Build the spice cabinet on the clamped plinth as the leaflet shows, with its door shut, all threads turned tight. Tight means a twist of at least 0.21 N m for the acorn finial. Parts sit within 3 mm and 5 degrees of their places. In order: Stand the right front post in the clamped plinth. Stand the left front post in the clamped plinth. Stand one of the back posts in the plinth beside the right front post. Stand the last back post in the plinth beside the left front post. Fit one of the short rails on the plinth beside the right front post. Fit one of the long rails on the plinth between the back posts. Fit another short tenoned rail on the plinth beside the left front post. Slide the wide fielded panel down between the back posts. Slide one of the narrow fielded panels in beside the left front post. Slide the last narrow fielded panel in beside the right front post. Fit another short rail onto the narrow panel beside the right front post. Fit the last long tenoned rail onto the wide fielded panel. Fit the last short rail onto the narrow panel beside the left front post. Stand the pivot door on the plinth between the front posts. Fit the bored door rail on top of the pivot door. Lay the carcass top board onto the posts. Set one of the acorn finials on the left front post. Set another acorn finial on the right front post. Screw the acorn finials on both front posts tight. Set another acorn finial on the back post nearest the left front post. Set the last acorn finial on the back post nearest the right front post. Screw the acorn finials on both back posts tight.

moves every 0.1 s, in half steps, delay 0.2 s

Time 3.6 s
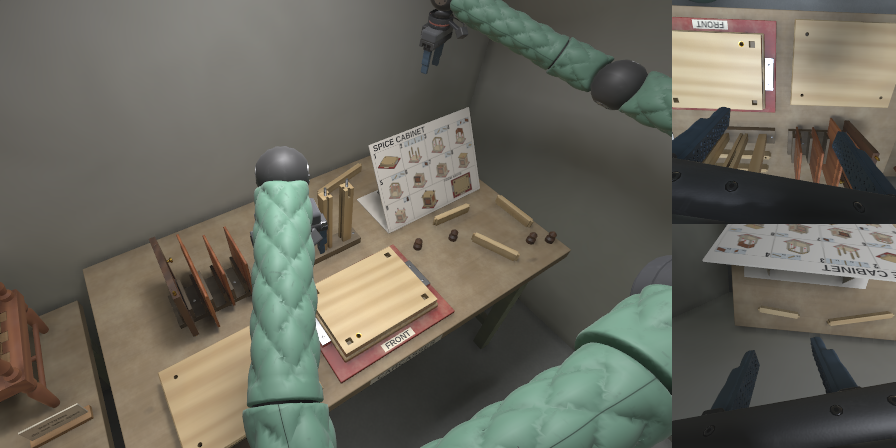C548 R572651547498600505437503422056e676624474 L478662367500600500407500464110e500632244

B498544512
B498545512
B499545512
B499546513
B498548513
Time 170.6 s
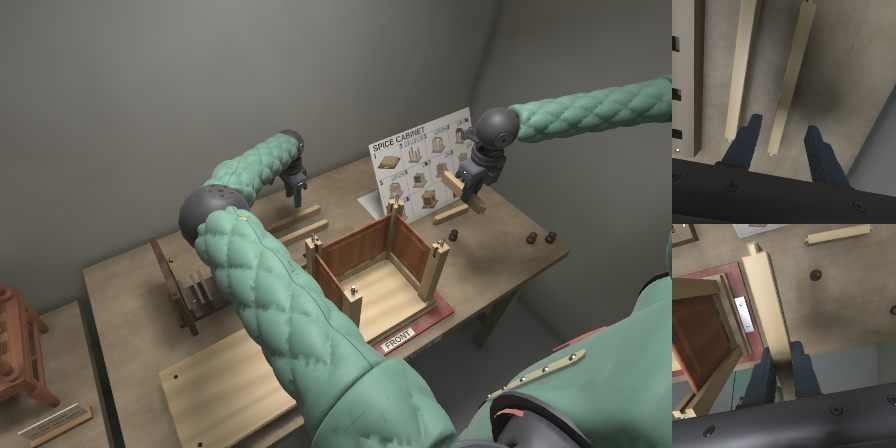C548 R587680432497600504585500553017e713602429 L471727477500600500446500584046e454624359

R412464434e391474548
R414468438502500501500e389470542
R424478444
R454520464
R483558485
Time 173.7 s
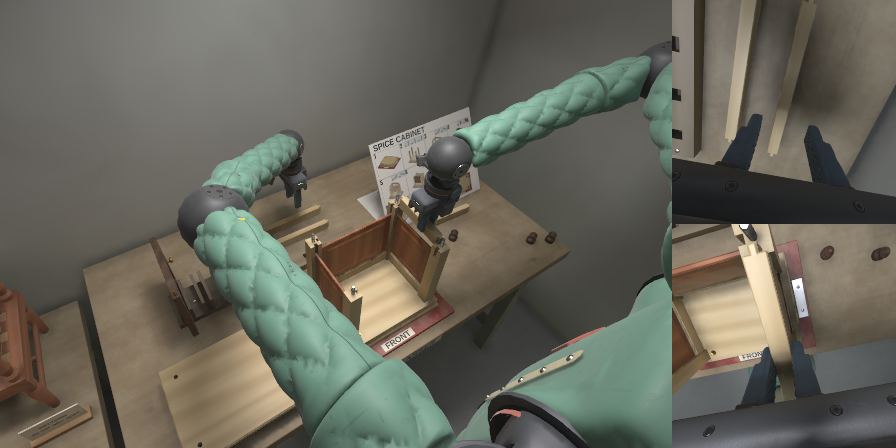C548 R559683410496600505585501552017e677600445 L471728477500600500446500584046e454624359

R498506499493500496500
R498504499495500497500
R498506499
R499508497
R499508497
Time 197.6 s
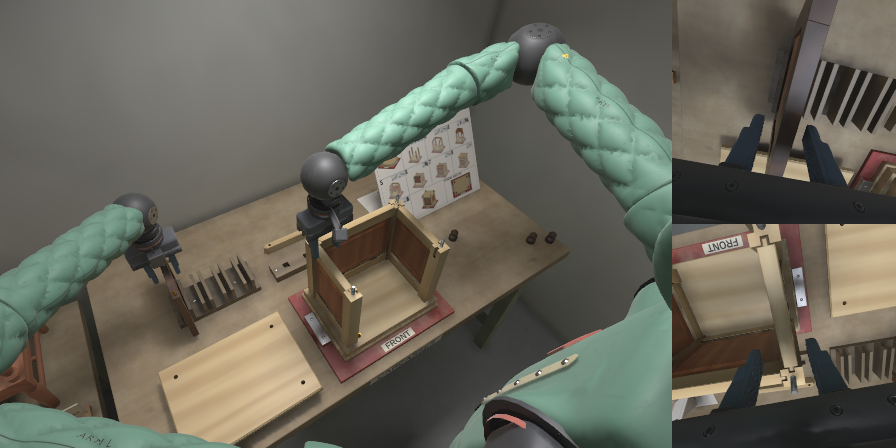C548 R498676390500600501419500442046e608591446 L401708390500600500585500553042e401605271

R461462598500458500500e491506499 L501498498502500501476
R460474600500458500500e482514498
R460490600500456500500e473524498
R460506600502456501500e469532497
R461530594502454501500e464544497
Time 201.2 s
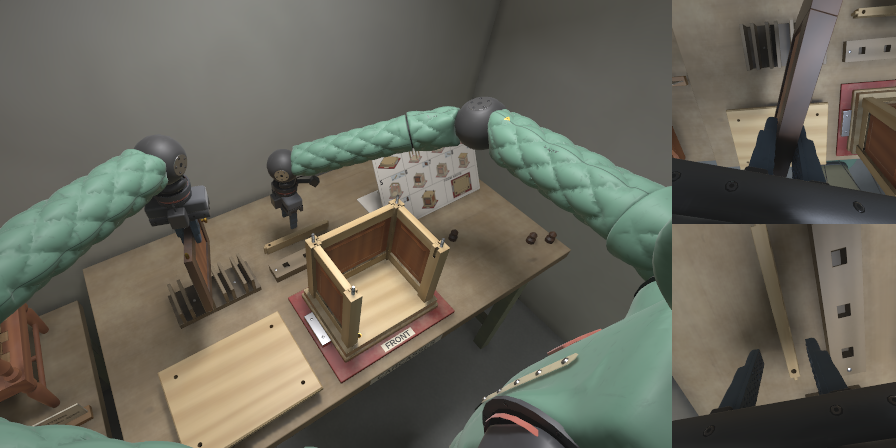C548 R470728455500600500552500414046e589629441 L432664385500600500598500519016e403587263

L592426488500532500500e510468530
L592426488500530500500e510470530
L592426488500530500500e511472532
L593426487501530498500e512470533
L594428485501532498500e515468537
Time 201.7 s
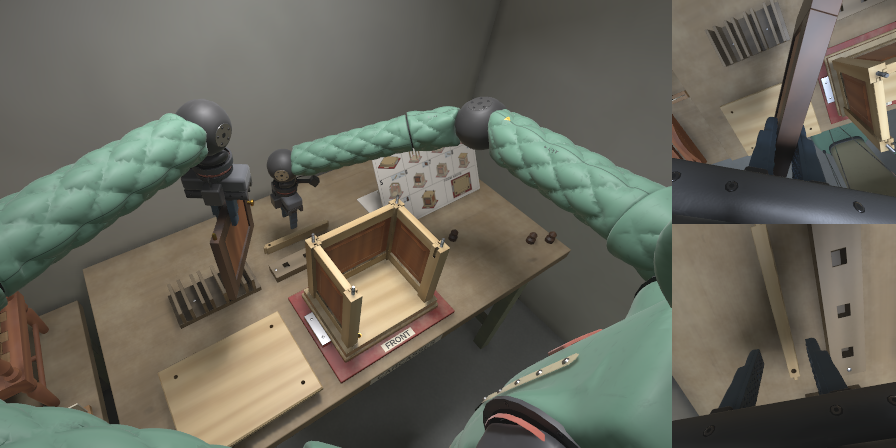C548 R470728455500600500552500414046e589629441 L455646382500600500600500491016e405578267

L594436481500532500500e513472536
L599442476500530500500e514474539
L603448470500532500500e513474536
L604456465500532500500e515474537
L602466460500532500500e515478537
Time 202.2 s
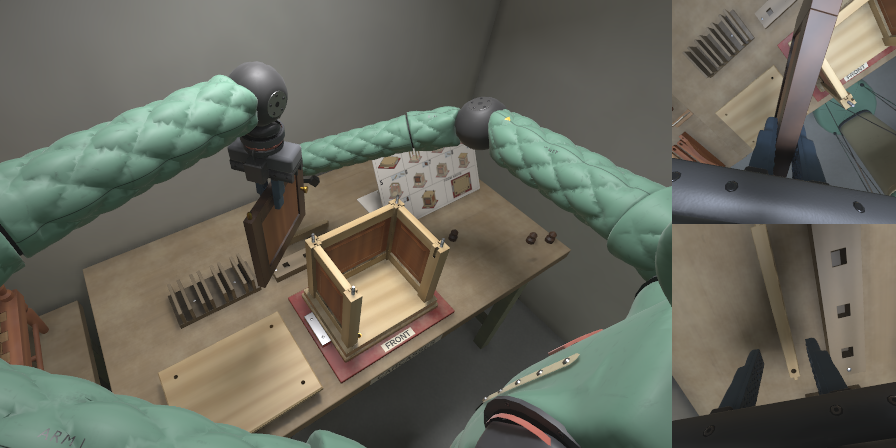C548 R470728455500600500552500414046e589629440 L480629377500600500593500463016e409568274

L606472455500532500500e515480540
L604480449500532500500e515482540
L604488446501532498500e518486544
L602498448501530498500e517488548
L601512450500530500500e520490559
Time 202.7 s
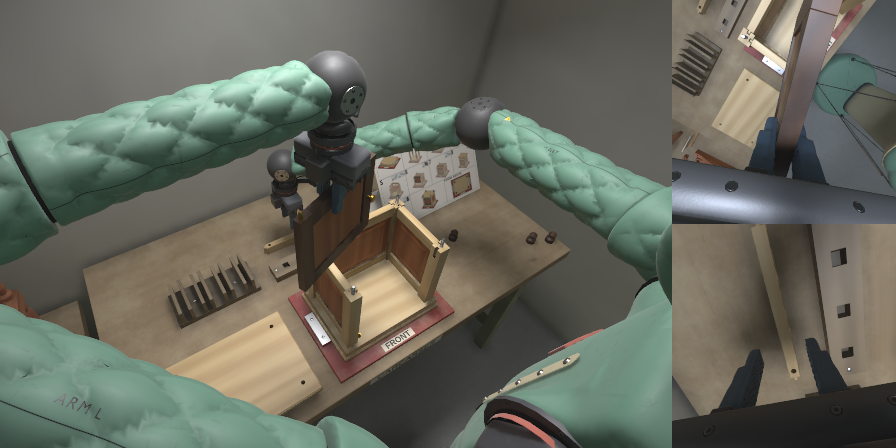C548 R470728455500600500552500414046e589629440 L507623365499600500577501437016e414561284

L599530458500528500500e525498574
L593550468498526499500e526508584
L578570484498522499500e524526587
L561588500500516500500e520546590
L539600517501510498500e514558577
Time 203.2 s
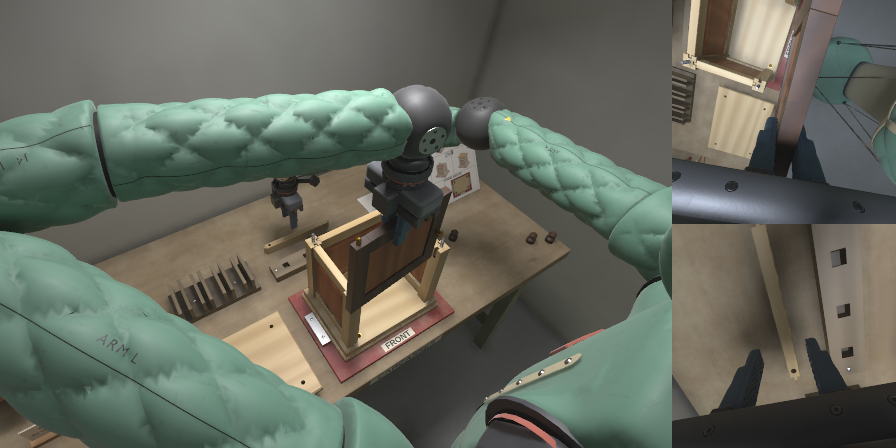C548 R470727456500600500552500414046e589629440 L532631354499600500558500419016e422558303

L524602526e507566565
L512604531e505574557
L508606533500500500500e505576553
L508606536e507578549
L507602537e508576545
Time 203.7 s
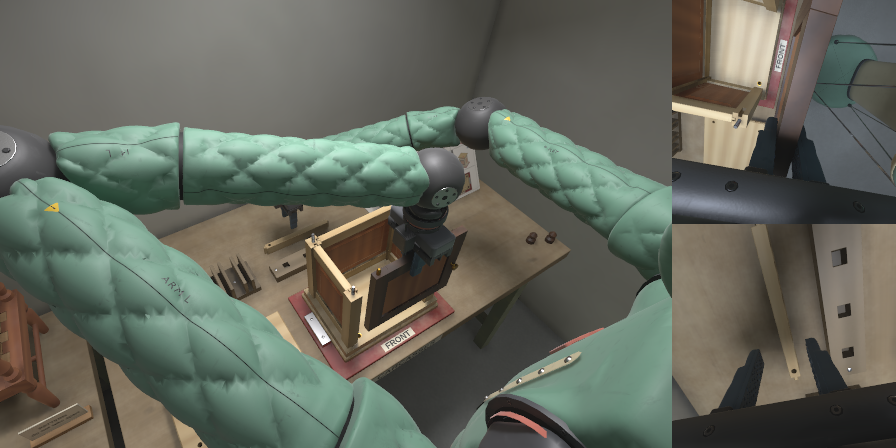C548 R470728456500600500552500414046e589629440 L539656359500600500553500415016e425569319

L506602536
L507606535
L504600528
L505592519
L504556509e502542513
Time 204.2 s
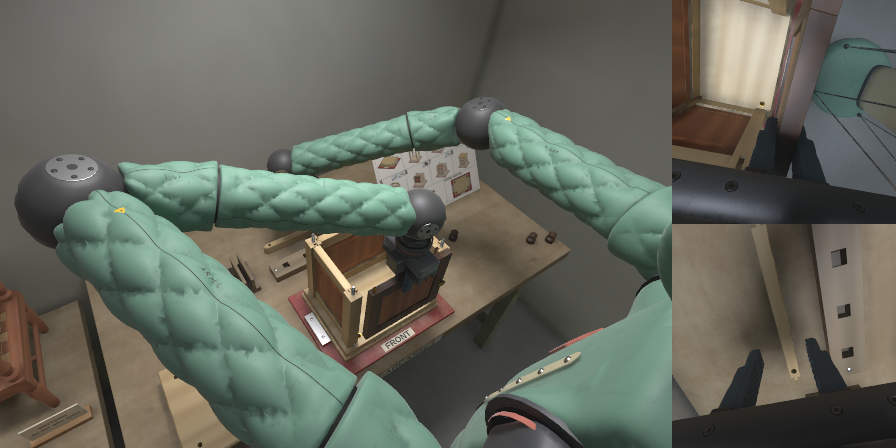C548 R470728456500600500552500414046e589629440 L540684368500600500553500415016e428588332

L501518503
hold
hold
hold
L503496499
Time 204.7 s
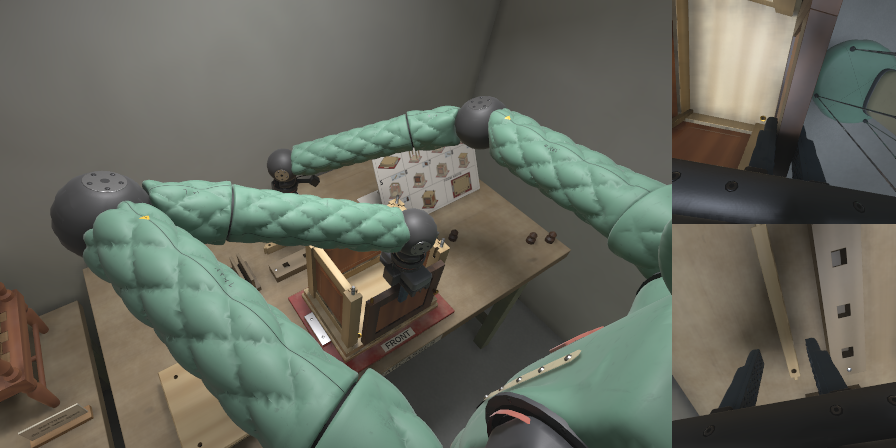C548 R470728455500600500552500414046e589629440 L540698371500600500553500415016e430597336

hold
hold
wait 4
L504496500
hold
hold
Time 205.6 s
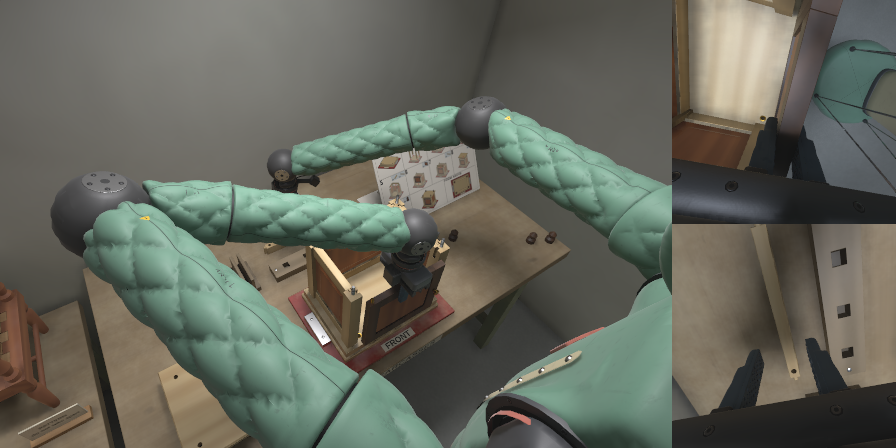C548 R470728456500600500552500414046e589629440 L540698371500600500553500415016e430597336

hold
L501496498
L500498500
L499498502
L500498504
L499496506
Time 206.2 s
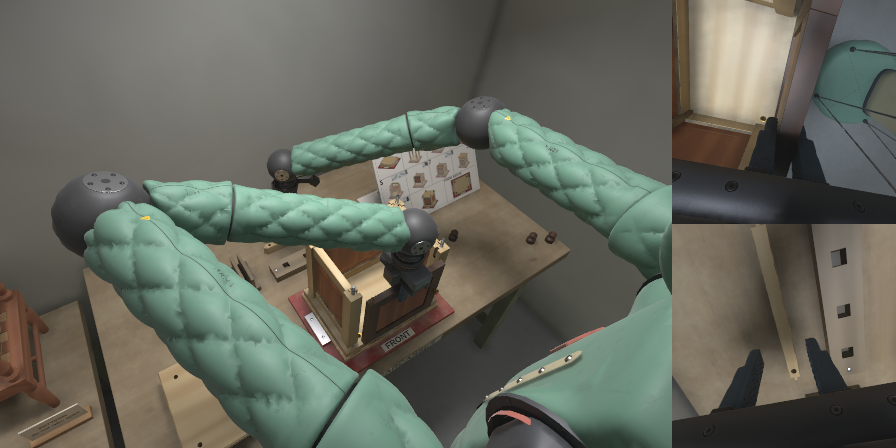C548 R470728456500600500552500414046e589629440 L540698372500600500553500415016e430597336

L498496508
L496496507
L496496507
L498496508
L496496510
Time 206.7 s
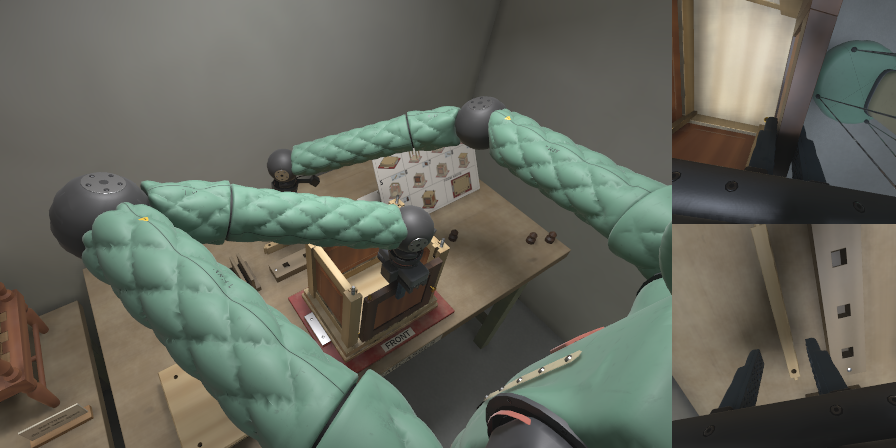C548 R470728456500600500552500414046e589629440 L539698374500600500553500415016e429597335

L496498510
L496498510
L498498508
L496498507
L496498507
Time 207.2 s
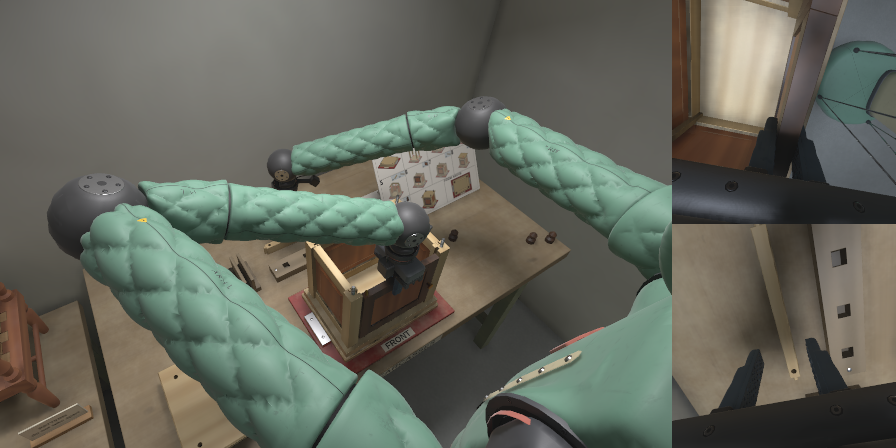C548 R470728456500600500552500414046e589629440 L537698376500600500553500415016e429597335

L500500504
L502504501
L503506499
L503506499
L503506499
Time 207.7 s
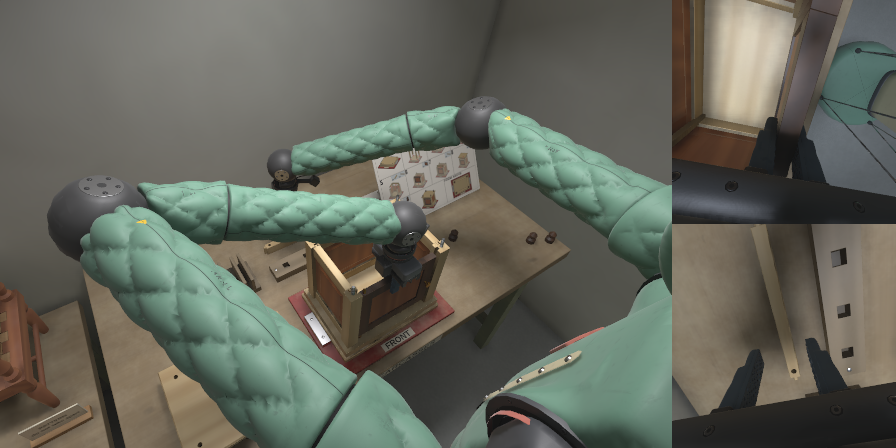C548 R470728456500600500552500414046e589629440 L536700378500600500553500415016e429598335

L501506498
L501504498
L503504499
L503506499
L503506499
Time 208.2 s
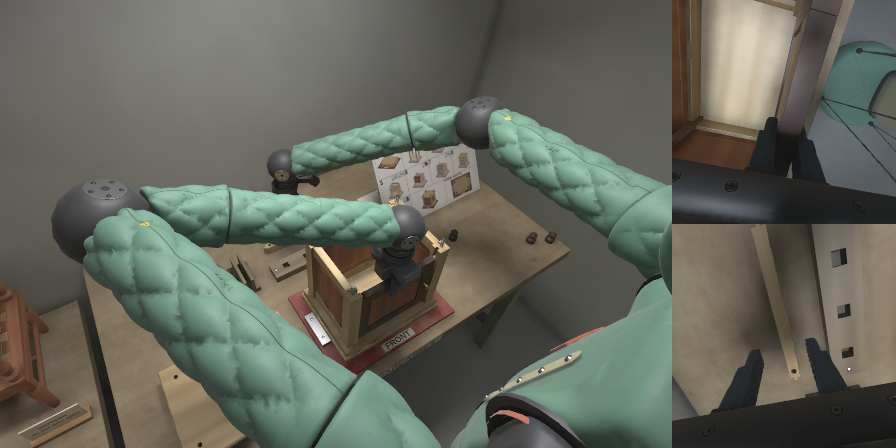C548 R470728456500600500552500414046e589629440 L536702378500600500553500415016e429600335

hold
hold
Re484504492
Re472480492
Re464460490
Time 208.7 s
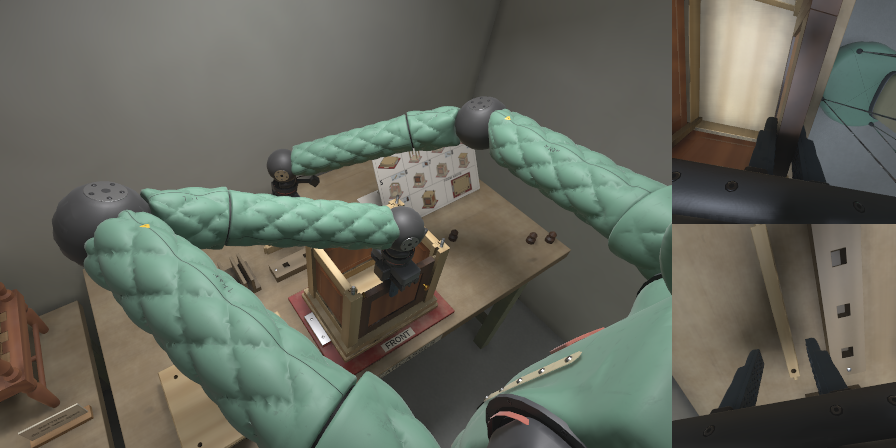C548 R470728455500600500552500414046e589628440 L536703378500600500553500415016e429601335

Re461456488
Re457458483 Le502506501
Re455460482
Re458464481
hold
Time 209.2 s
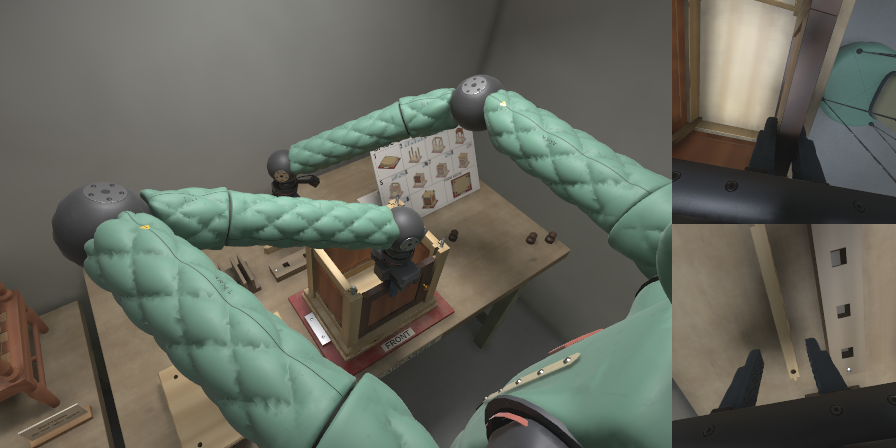C548 R470728456500600500552500414046e581612439 L536703378500600500553500415016e429601335

hold
hold
L503496499500500500500
hold
hold
